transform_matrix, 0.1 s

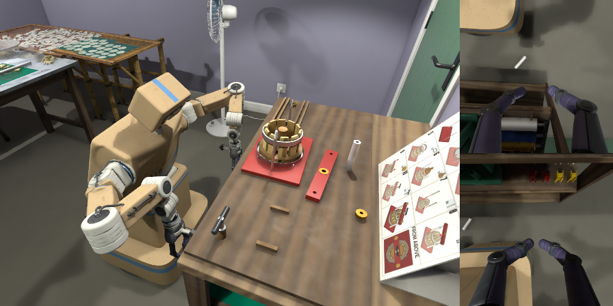R 389 -285 487, 17 -3 -98, -7 -100 2, 7, tips 0 -12 146, 0 11 147. L 367 324 407, 5 1 -100, -10 99 1, 36, tips 0 28 146, 0 -25 146. Base. Camera 771 -760 1394, -30 74 -61, 93 38 0
right matrix: 0.983 -0.073 0.170 0.389 -0.068 -0.997 -0.035 -0.285 0.172 0.022 -0.985 0.487; gripper: 0.007; thumb: 0.000 -0.012 0.146; index: 0.000 0.011 0.147
left matrix: -0.994 -0.100 0.052 0.367 -0.099 0.995 0.014 0.324 -0.053 0.009 -0.999 0.407; gripper: 0.036; thumb: 0.000 0.028 0.146; index: 0.000 -0.025 0.146
base: 0.000 0.000 0.000

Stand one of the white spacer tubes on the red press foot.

right matrix: 0.983 -0.073 0.170 0.389 -0.068 -0.997 -0.035 -0.285 0.172 0.023 -0.985 0.486; index: 0.000 0.012 0.147
left matrix: -0.990 0.013 0.138 0.368 0.013 1.000 0.003 0.313 -0.138 0.004 -0.990 0.358; gripper: 0.032; thumb: 0.000 0.028 0.147; index: 0.000 -0.027 0.146
